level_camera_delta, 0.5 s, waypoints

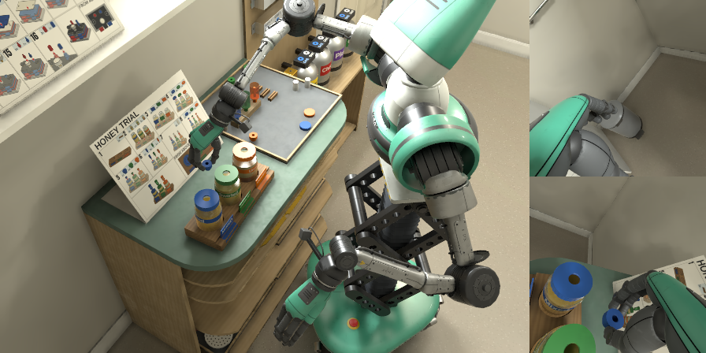R -174 1084 1025, -1 100 0, -86 0 -52, 20, tips 15 30 124, 24 65 125, 6 65 125, -10 43 56, -22 41 51. L 71 1114 550, 1 100 -1, 79 0 61, 96, tips 15 12 123, 21 -106 124, 4 -106 125, -12 -107 122, -28 -104 102. Base. Camera 2083, 0 74 67, 100 1 0

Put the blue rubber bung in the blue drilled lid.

R499508417500504500485t500513497i499494498m499494499r500499500l500500500 L500499500 B500500500
